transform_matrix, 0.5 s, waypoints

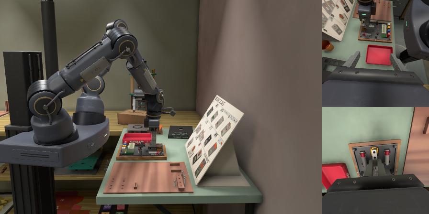R 395 106 47, 0 0 -100, 20 -98 0, 11. L 296 317 159, 14 -69 -71, -98 -20 0, 90. Base. Camera 616 -1023 443, -16 97 -19, 99 17 1
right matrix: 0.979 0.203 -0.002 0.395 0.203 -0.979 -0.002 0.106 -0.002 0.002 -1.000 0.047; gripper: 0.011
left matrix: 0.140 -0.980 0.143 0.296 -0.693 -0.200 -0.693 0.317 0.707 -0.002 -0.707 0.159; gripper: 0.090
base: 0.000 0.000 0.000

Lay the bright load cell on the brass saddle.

right matrix: 0.979 0.204 0.005 0.396 0.204 -0.979 -0.005 0.106 0.004 0.006 -1.000 0.035; gripper: 0.000
